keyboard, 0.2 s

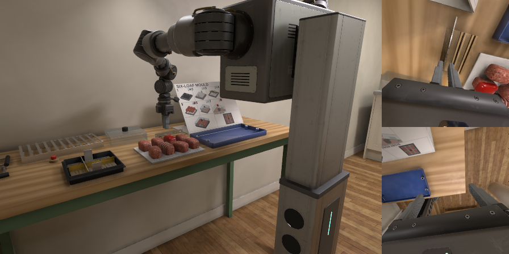R 424 74 1372, 0 100 0, 80 0 60, 110. L -137 298 1174, 1 100 0, 55 0 -84, 13. Base. Camera 1237, 0 25 97, 100 2 0

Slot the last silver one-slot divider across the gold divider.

L> a1 f17 e1
